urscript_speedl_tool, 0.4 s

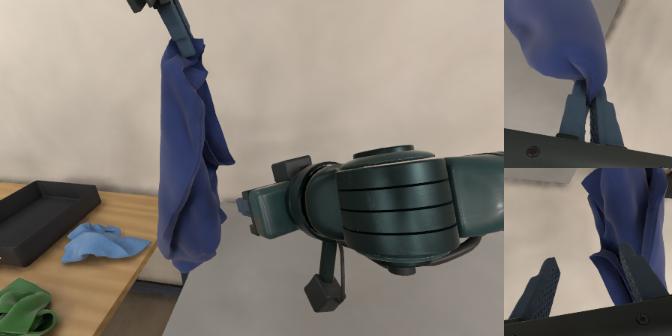R 20 207 286, -34 54 77, -91 2 -41, 60. L -100 12 421, 26 88 40, 1 -41 91, 7. Base. Head 9 29. Camera 831, 0 48 88, 100 0 0

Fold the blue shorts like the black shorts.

speedl(in_tool([-0.042, 0.050, 0.017, 0.05, -0.27, 0.07]), a=5) # right
rq_move(117) # right
speedl(in_tool([0.014, 0.008, -0.018, -0.15, -0.02, -0.59]), a=5) # left
rq_move(243) # left
set_base([0.000, 0.000, 0.000])
set_head([0.00, 0.00])
